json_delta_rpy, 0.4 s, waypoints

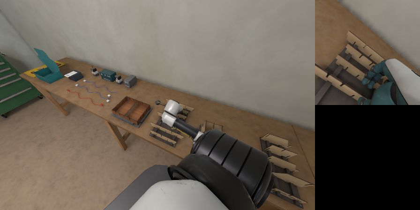R 337 -468 84, 0 0 -100, 37 -93 0, 25, tips 15 27 124, 24 67 125, 6 67 125, -10 40 66, -21 39 59. Base. Head -42 46. Camera 50 -59 704, 52 -46 -72, -66 -75 0

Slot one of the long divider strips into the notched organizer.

{"arm": {"position": {"x": -0.7, "y": -0.6, "z": -10.5}, "rotation": {"roll": 0.0, "pitch": 0.4, "yaw": -0.4}, "grip": 0.27, "thumb": {"thumb_x": 0.0, "thumb_y": 0.1, "thumb_z": 0.0}, "index": {"index_x": 0.2, "index_y": 0.7, "index_z": -0.4}, "middle": {"middle_x": 0.0, "middle_y": 0.1, "middle_z": 0.0}, "ring": {"ring_x": -0.1, "ring_y": 0.1, "ring_z": -0.6}, "little": {"little_x": 0.2, "little_y": 0.0, "little_z": 0.1}}, "head": {"pan": 0.1, "tilt": 0.0}}
